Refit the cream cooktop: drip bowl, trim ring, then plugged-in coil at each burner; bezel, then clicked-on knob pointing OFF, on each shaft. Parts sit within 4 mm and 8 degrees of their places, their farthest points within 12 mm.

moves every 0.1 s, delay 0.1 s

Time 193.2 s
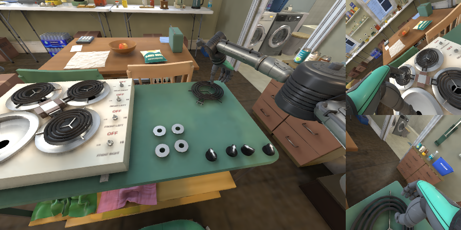C546 R560586397501600501584498554049t515515624i521579625m504580625r487580622l472581609e568535303 L387542313499600499518500402096t515512623i521394624m504394625r487393622l472396602e370532216 E490533

hold
hold
hold
hold
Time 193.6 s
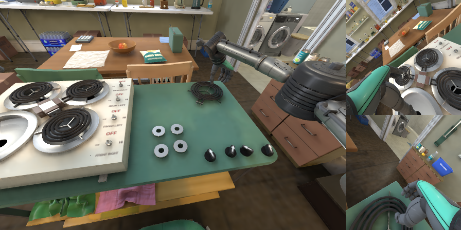C546 R561585397502600501584498554049t515515624i521579625m504580625r487580622l472581609e572535303 L387542313500600500518500402096t515512623i521394624m504394625r487393622l472396602e373532216 E490533

hold
hold
hold
hold
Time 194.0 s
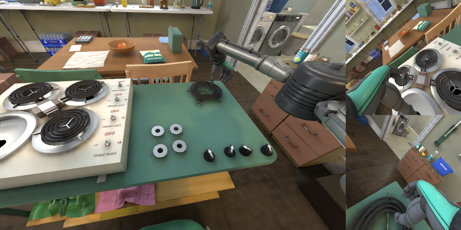C546 R561585397502600501584498554049t515515624i521579625m504580625r487580622l472581609e571535303 L387542313500600499518500402096t515512623i521394624m504394625r487393622l472396602e372532216 E490533

hold
R504504496499506500500t500497500i500503500m500502500r500503500l501503500
R507509492499510501500
R505514493499508501500m500502500
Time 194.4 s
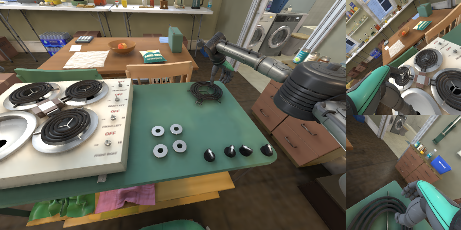C546 R561587396502600500587498549051t515514624i521580625m504580625r487581622l472583609e570535303 L387542313500600499518500402096t515512623i521394624m504394625r487393622l472396602e372532216 E490533

R503516496
R501515498
R501511499
R500505500
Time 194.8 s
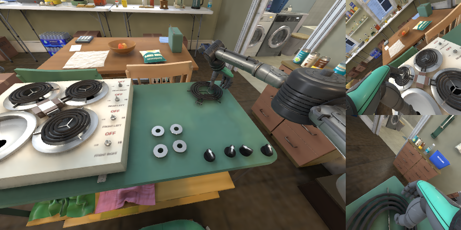C546 R563593394501600499589499545055t515512624i521582625m504582625r487582622l473584609e570538303 L387542313500600499518499402096t515512623i521394624m504394625r487393622l472396602e372532216 E490533

R500502500
hold
hold
Rt500504500i500497500m500497500r500497500l500498500
Rt500506500i500495500m500495500r500495500l500496500
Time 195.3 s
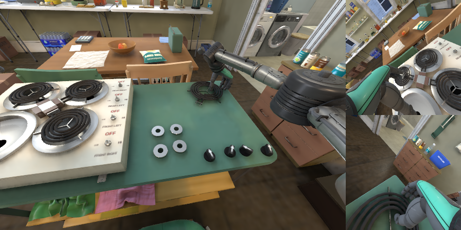C546 R563594395501600499589499545055t515512624i521582625m504582625r487582622l473584609e570539303 L387542313500600499518500402096t515512623i521394624m504394625r487393622l472396602e372532216 E490533

Ri500495500
Rt500499500i499500500m500495500r500495500l500497500
Rt500499500m500495500r500495500l500496500
Rt500501500i500499500m501500500l500495500
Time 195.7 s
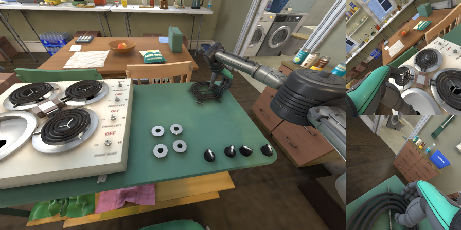C546 R563594395501600499589499545050t515514624i521580625m504576625r487576622l473580609e570539303 L387542313500600499518500402096t515512623i521394624m504394625r487393622l472396602e372532216 E490533

Rt501518498i500491499m500498499
Rt503533492i500483497m500494498
R500498500t504542487i500478496m500489497l500499500
R500492500t503539487i500478495r501494499
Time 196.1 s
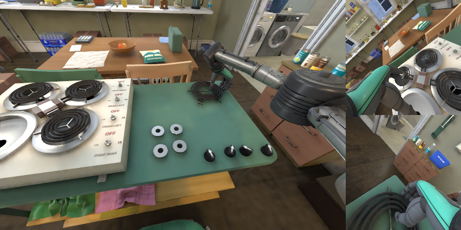C546 R563594395501600499589499545046t515517624i521579625m504577625r487574622l473576609e570539303 L387542313500600499518499402096t515512623i521394624m504394625r487393622l472396602e372532216 E490533

R498484499500499500500t503540486i500475494m501486496r501493498l500497500
R492477493500494500500
R484474487500489500500
R478477483500485501500i499476495m500487497r500495499
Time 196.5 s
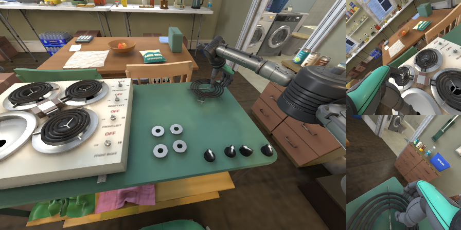C546 R560587393502600500587499550045t516517624i522578625m504576625r488573621l473573609e573536302 L387542313500600499518499402096t515512623i521394624m504394625r487393622l472396602e372532216 E490533

R474483481499482501500e522490492
R473487481499481501500
R472489480499481501500
R473490480499481501500
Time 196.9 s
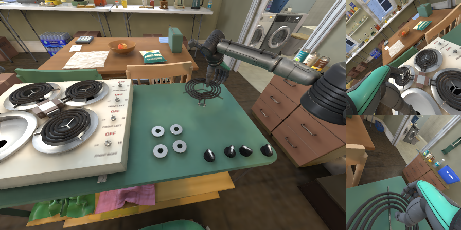C546 R549581385502600500570499571045t516517624i521578625m504576625r487573621l473573609e582533300 L387542313500600499518499402096t515512623i521394624m504394625r487393622l472396602e372532216 E490533

R473490480499481501500
R473491480499482501500
R472492480499482501500e508495496
R473492480498481501500
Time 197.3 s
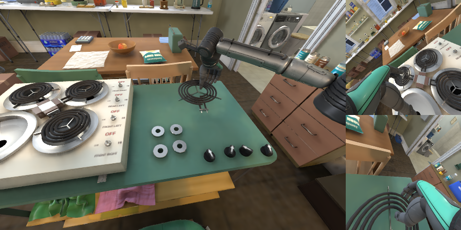C546 R537578376501600500548499588045t516517624i521578625m504576625r487573621l473573609e588532297 L387542313500600499518499402096t515512623i521394624m504394625r487393622l472396602e372532216 E490533

R473493480498481501500
R473492480499481501500
R472494480499481501500
R472494480499481501500
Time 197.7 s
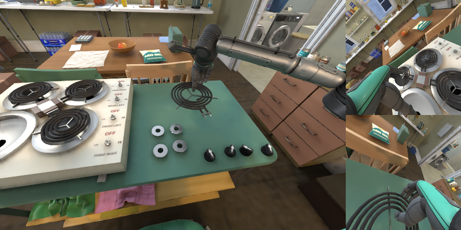C546 R525575367501600499520501598045t516517624i521578625m504576625r487573621l473573609e590531296 L387542313500600499518499402096t515512623i521394624m504394625r487393622l472396602e372532216 E490533

R472494480499481501500
R473494480499482500500e499496500
R473494480499482500500e497495501
R473494480499481501500e496497502
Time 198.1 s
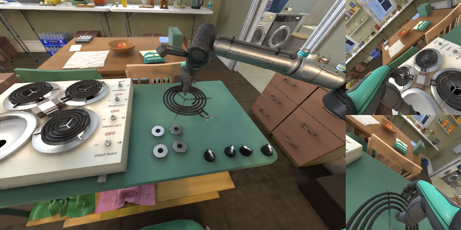C546 R513573359502600499492501600045t516517624i521578625m504576625r487573621l473573609e590531296 L387542313500600499518500402096t515512623i521394624m504394625r487393622l472396602e372532216 E490533

R473495480499481501500
R473495481499481500500
R472494481499481500500
R472495480499482501500
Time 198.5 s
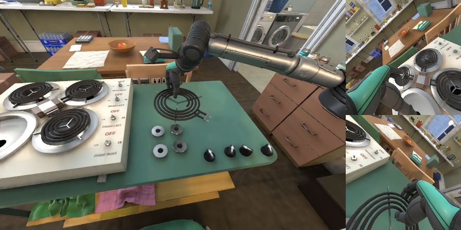C546 R500571351502600499464502593045t516517624i521578625m504576625r487573621l473573609e588530297 L387542313500600499518499402096t515512623i521394624m504394625r487393622l472396602e372532216 E490533

R473495479499482501500t501541486
R473495480499481500500e489497505
R473495480499481500500e486496506
R473495481499481500500
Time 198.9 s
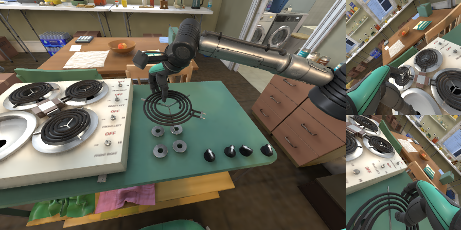C546 R488570342502600499439502579045t515517624i521578625m504576625r487573621l473573609e584530299 L387542313500600499518499402096t515512623i521394624m504394625r487393622l472396602e372532216 E490533

R473495480499481500500
R472495480499481500500
R473496480499482500500
R473496480499482500500
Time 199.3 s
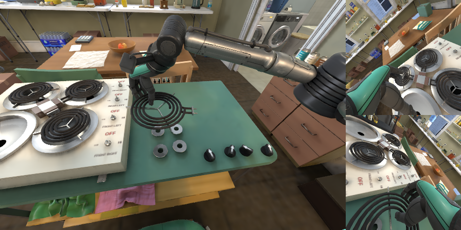C546 R476568333503600499419503558045t515517624i521578625m504576625r487573621l473573609e578530301 L387542313500600499518499402096t515512623i521394624m504394625r487393622l472396602e372532216 E490533

R473496480499481500500e481499505
R473496480499481500500
R473496480499482500500
R473496480500482500500
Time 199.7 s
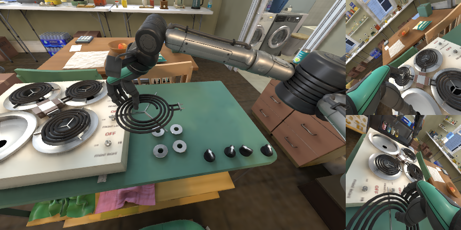C546 R464567325503600499406503533045t514517624i521578625m504576625r487573621l473573609e569531304 L387542313500600499518500402096t515512623i521394624m504394625r487393622l472396602e372532216 E490533

R472496481500481500500
R472496480499481500500
R473496480499481500500
R473496480500482500500e470499500
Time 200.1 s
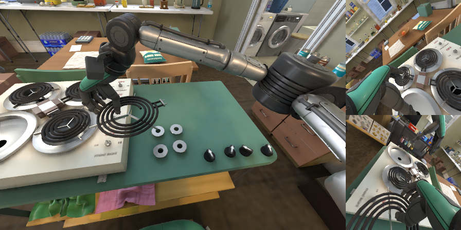C546 R452566316504600499400504505045t514517624i521578625m504576625r487573621l473573609e557532305 L387542313500600499518499402096t515512623i521394624m504394625r487393622l472396602e372532216 E490533

R473496480500482500500e468498499
R473496480500481500500e467500497
R474496481500482500500t504541486e467501495
R479497484500486500500e472500494
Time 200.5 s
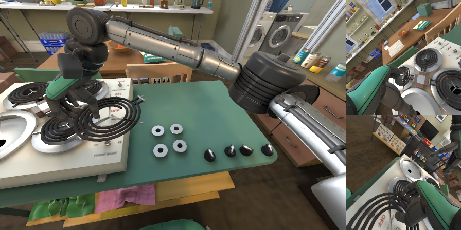C546 R440564308504600500403503477045t514517624i521578625m504576625r487573621l473573609e544532304 L387542313500600499518499402096t515512623i521394624m504394625r487393622l472396602e372532216 E490533

R485498488500489500500e479500495
R492498494
R498499498
R500498500501500499500
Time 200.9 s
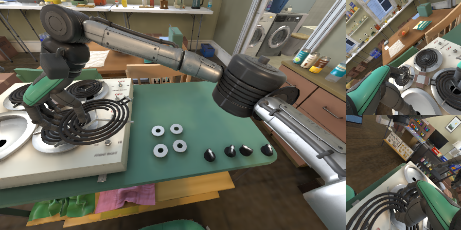C546 R434564304503600500407503464045t515517625i521578625m504576625r487573621l473573609e534533302 L387542313500600499518499402096t515512623i521394624m504394625r487393622l472396602e372532216 E490533

hold
hold
hold
B500504500
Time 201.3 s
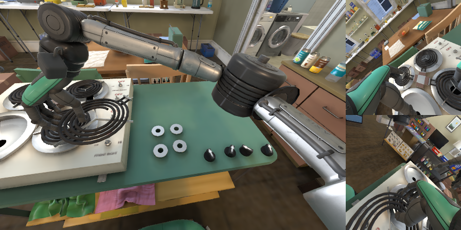C546 R434564304504600501407504464045t515517625i521578625m504576625r487573621l473573609e534532302 L387542313500600499518500402096t515512623i521394624m504394625r487393622l472396602e372532216 E490533

B500512500
B500522499
B500530499
B500538500
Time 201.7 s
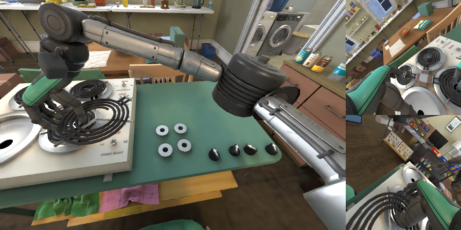C546 R434564304503600500407503464045t515517625i521578625m504576625r487573621l473573609e535533302 L387542313499600499518499402096t515512623i521394624m504394625r487393622l472396602e373532216 E490533

B500544500
B500549499
B501552498
B501555499
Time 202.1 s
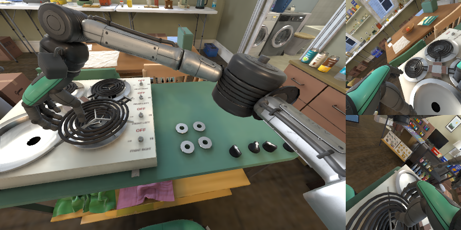C546 R434564304504600500407504464045t515517625i521578625m504576625r487573621l473573609e537533303 L387542313500600499518500402096t515512623i521394624m504394625r487393622l472396602e375532217 E490533

B500557499
B500558499
B500556499
B500553499
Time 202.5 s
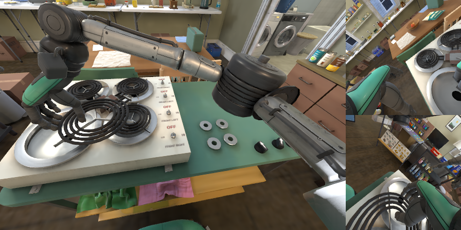C546 R434564304504600501407504464045t515517625i521578625m504576625r487573621l473573609e537533303 L387542313500600499518500402096t515512623i521394624m504394625r487393622l472396602e375532217 E490533

B500549499
B500543499
B500536499
B500529500
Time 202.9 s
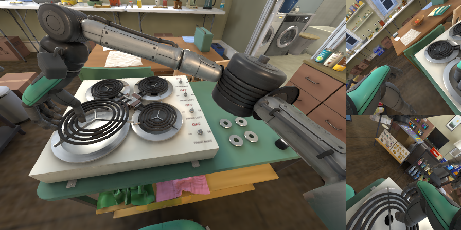C546 R434564304504600501407504464045t515517625i521578625m504576625r487573621l473573609e537532303 L387542313500600499518499402096t515512623i521394624m504394625r487393622l472396602e375532216 E490533

B500522500
B500513500
hold
hold
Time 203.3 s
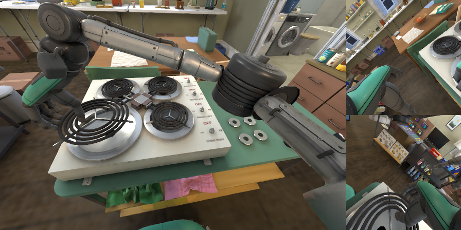C546 R434564304504600501407504464045t515517625i521578625m504576625r487573621l473573609e535532302 L387542313500600500518499402096t515512623i521394624m504394625r487393622l472396602e373532216 E490533

R502506500500501500500 B500500500
R499515499500502501500
R496518499
R497516500501501500500
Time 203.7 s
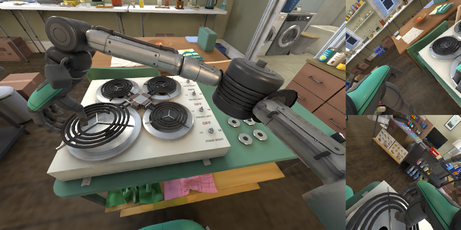C546 R433569303503600500406503466045t515517625i521578625m504576625r487573621l473573609e535535302 L387542313500600499518499402096t515512623i521394624m504394625r487393622l472396602e372532216 E490533

R500513500501501500500
R501510500
R501505500
hold
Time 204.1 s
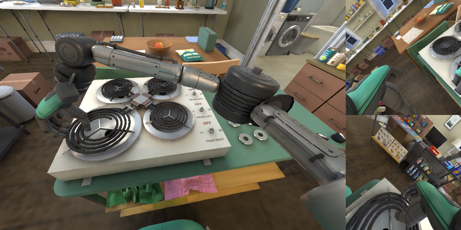C546 R433575304502600501406502466045t515517625i521578625m504576625r487573621l473573609e535538302 L387542313500600499518500402096t515512623i521394624m504394625r487393622l472396602e372532216 E490533

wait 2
R500499500
R499500500
R499500500
hold
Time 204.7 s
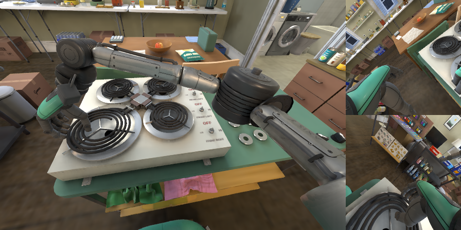C546 R433575304502600501406502466045t515517625i521578625m504576625r487573621l473573609e535538302 L387542313500600499518499402096t515512623i521394624m504394625r487393622l472396602e372532216 E490533

R500499501
R501498501
R502498502
R502498502
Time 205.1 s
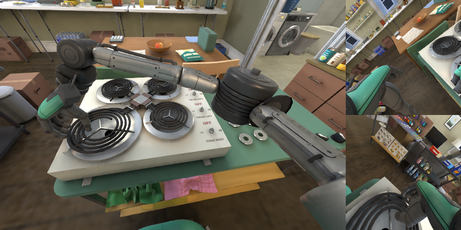C546 R433575304502600501406502466045t515517625i521578625m504576625r487573621l473573609e535539302 L387542313500600499518499402096t515512623i521394624m504394625r487393622l472396602e372532216 E490533

R503499503
R503499503
hold
hold
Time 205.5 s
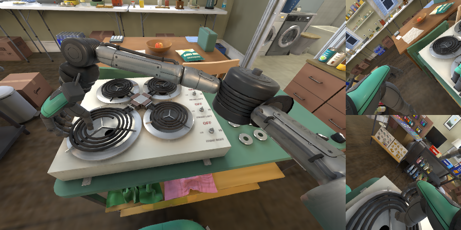C546 R434575306502600501406502466045t515517625i521578625m504576625r487573621l473573609e536539302 L387542313500600499518499402096t515512623i521394624m504394625r487393622l472396602e372532216 E490533

hold
R503499503
R505500506
R506500507501500499500
R506500507
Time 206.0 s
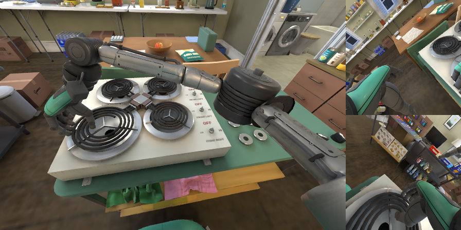C546 R435575307502600501406502466045t515517625i521578625m504576625r487573621l473573609e537539303 L387542313500600499518500402096t515512623i521394624m504394625r487393622l472396602e372532216 E490533

R508499509
R509500510
R508500510t501538486i499473493m500484495r501494499
R506500508501501498500
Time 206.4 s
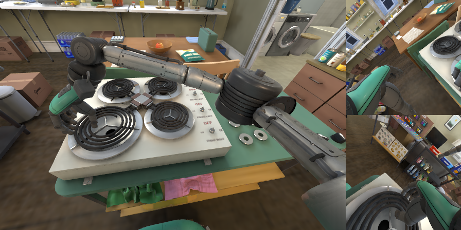C546 R436576309502600501406502466045t517520624i521581626m504579626r487576622l473573609e538539303 L387542313500600500518500402096t515512623i521394624m504394625r487393622l472396602e373532217 E490533

R503500503t502537486i499473494m500484496r500494499
R500500499e499495500
R499500497e498495500
R498500495e498498499
